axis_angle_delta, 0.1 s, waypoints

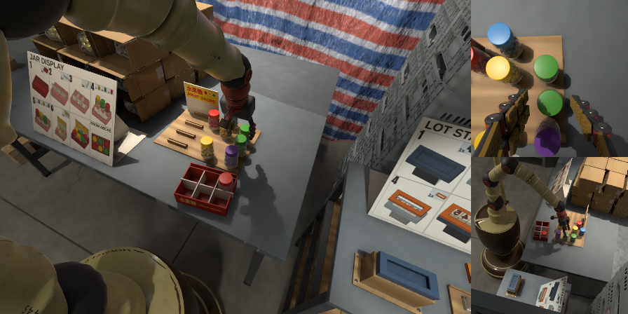R 629 42 121, 31 5 -95, 16 -99 0, 64. Base. Camera 136 -225 632, 57 33 -76, 54 -84 4

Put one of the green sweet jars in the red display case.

position: -0.1 0.0 -2.0; rotation: 0.14 -0.99 -0.04 0.1
base: 0.1 0.0 0.0
